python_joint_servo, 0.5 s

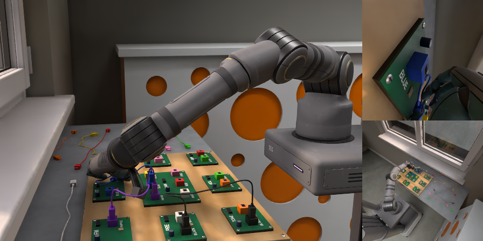R joints -44 72 -32 57 -32 66 50, 583 81 825, -26 -73 -64, 94 -35 2, 12, tips 15 22 90, 14 57 92, 5 37 62. Torso joints 509. Base. Camera 582 909 1133, -17 -96 -22, -98 18 -1
arm.servo_j([-0.761, 1.253, -0.559, 0.989, -0.564, 1.160, 0.864])
arm.gripper.move(0.012)
arm.move_thumb(0.015, 0.022, 0.090)
arm.move_index(0.014, 0.057, 0.092)
arm.move_middle(0.005, 0.037, 0.062)
torso.move(0.509)
base.move(0.000, 0.000, 0.000)

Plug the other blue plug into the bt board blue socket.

arm.gripper.move(0.005)
arm.move_thumb(0.015, 0.027, 0.091)
arm.move_index(0.015, 0.052, 0.092)
